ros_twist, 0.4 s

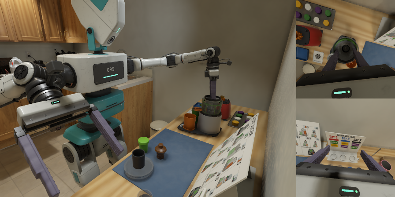R 518 -422 303, 82 -7 -57, -9 -100 0, 128. L 567 413 228, 11 4 -99, 34 -94 0, 59. Base. Camera 750 -573 531, -52 79 -33, 83 55 1

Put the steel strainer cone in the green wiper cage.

right_twist: {linear: {x: 0.000, y: 0.000, z: 0.000}, angular: {x: 0.00, y: 0.00, z: 0.00}}
right_gripper: {position: 0.128}
left_twist: {linear: {x: 0.000, y: 0.000, z: -0.047}, angular: {x: 0.00, y: 0.00, z: 0.00}}
left_gripper: {position: 0.062}
cmd_vel: {linear: {x: 0.000, y: 0.000}, angular: {z: 0.000}}
